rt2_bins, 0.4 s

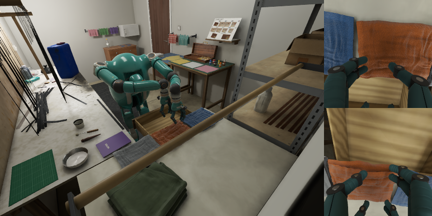R 505 89 911, 14 1 -99, -29 96 -3, 47, tips 0 -32 146, 12 32 147, -12 31 147. L 622 113 913, 14 3 -99, 14 -99 -1, 45, tips 0 32 146, 12 -31 147, -12 -30 147. Base. Camera 1284 -378 1554, -74 40 -54, 51 86 -5

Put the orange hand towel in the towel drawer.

0 128 128 128 128 128 128 162 128 128 128 128 128 128 128 128 128 128 128 128 128 128 128 164 128 128 128 128 128 128 128 128 128 142 125 126
